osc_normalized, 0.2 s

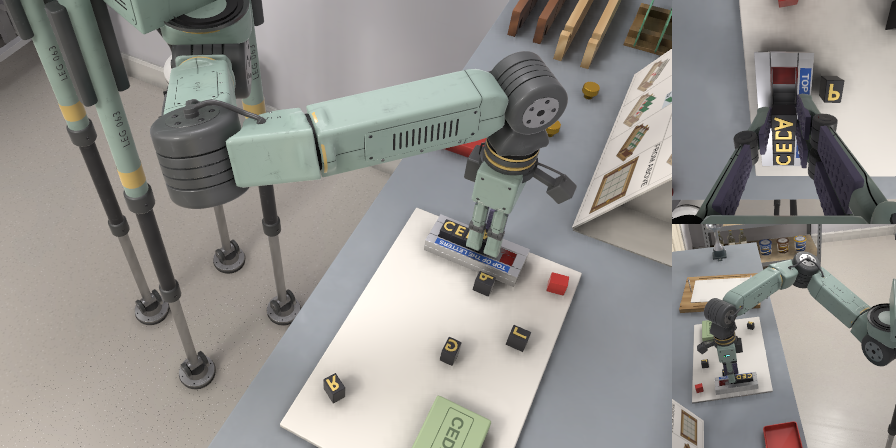R 696 122 65, 0 0 -100, 34 -94 0, 23. Base. Camera 996 -419 786, -48 42 -77, 66 75 0

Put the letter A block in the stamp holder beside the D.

[0.002, 0.000, -0.033, 0.000, 0.000, 0.000, 0.69, 0.000, 0.000, 0.000]
